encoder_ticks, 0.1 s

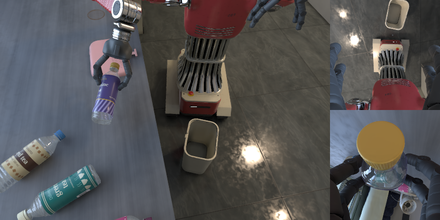R joints 150 64 -111 101 -105 78 124, 683 -443 876, 59 -24 -77, 5 96 -26, 55, tips 19 -35 146, 18 36 146, -18 33 146, -18 -36 146. L joints 163 17 -105 68 -44 109 -37, 537 86 1045, 0 0 -100, 0 -100 0, 126, tips 18 74 147, 18 -74 147, -18 -74 147, -18 74 147. Torso joints 127. Camera 1195 -260 1479, -56 1 -83, -3 100 3
3752,2778,788,3196,853,2940,3454,55,19,-35,146,18,36,146,-18,33,146,-18,-36,146,3906,2236,854,2826,1545,3289,1629,126,18,74,147,18,-74,147,-18,-74,147,-18,74,147,127

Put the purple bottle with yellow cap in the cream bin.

3770,2772,780,3243,906,2917,3322,40,18,-27,145,18,22,144,-18,20,144,-18,-23,144,3906,2236,854,2827,1545,3288,1629,126,18,74,147,18,-74,147,-18,-74,147,-18,74,147,127
